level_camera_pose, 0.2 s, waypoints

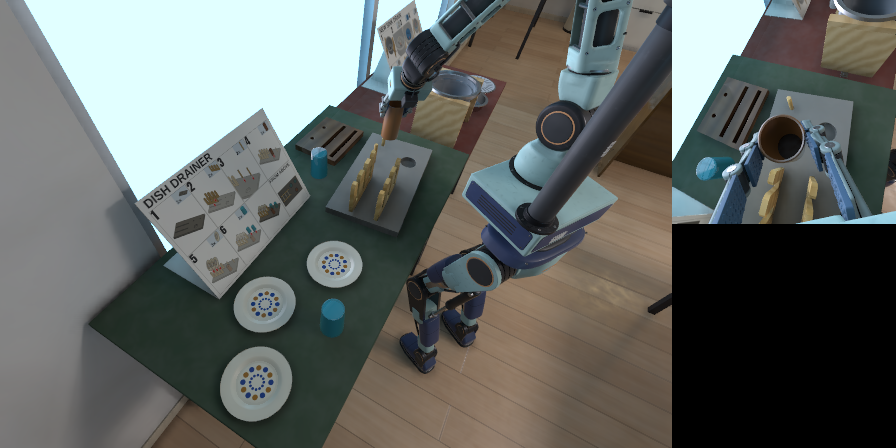R 194 553 894, -4 83 56, 100 0 7, 51. Base. Camera 796, 3 77 64, 100 -4 0
R548638474496583556600500507051 B500500500

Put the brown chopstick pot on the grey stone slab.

R560643478504583556600500493041
